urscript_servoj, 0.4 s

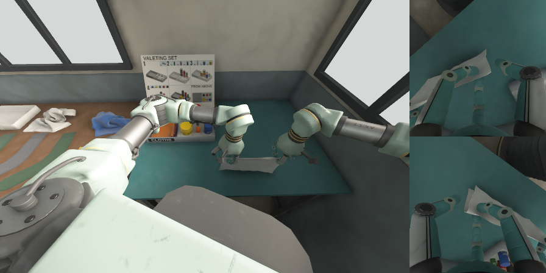R joints 91 33 -106 99 -118 89 108, 504 -155 131, 0 0 -100, -37 93 0, 24, tips 0 -44 147, 8 2 144, -8 2 144. L joints 72 22 -82 111 -146 119 158, 423 52 130, 0 0 -100, -36 93 0, 24, tips 0 44 147, 8 -2 144, -8 -1 144. Torso joints 442. Base. Head 22 50. Camera 99 28 653, 59 24 -77, 38 -93 0
servoj([1.5843, 0.5689, -1.8443, 1.7233, -2.0569, 1.5498, 1.8907]) # right
rq_move(212) # right
set_thumb([0.000, -0.044, 0.147]) # right
set_index([0.008, 0.002, 0.144]) # right
set_middle([-0.008, 0.002, 0.144]) # right
servoj([1.2639, 0.3863, -1.4384, 1.9394, -2.5403, 2.0817, 2.7491]) # left
rq_move(211) # left
set_thumb([0.000, 0.044, 0.147]) # left
set_index([0.008, -0.002, 0.144]) # left
set_middle([-0.008, -0.001, 0.144]) # left
set_torso([0.442])
set_base([0.000, 0.000, 0.0000])
set_head([0.3845, 0.8713])

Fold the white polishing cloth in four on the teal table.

rq_move(239) # right
set_index([0.000, -0.001, 0.140]) # right
set_middle([0.000, 0.000, 0.140]) # right
rq_move(239) # left
set_index([-0.001, 0.000, 0.140]) # left
set_middle([0.000, 0.001, 0.140]) # left
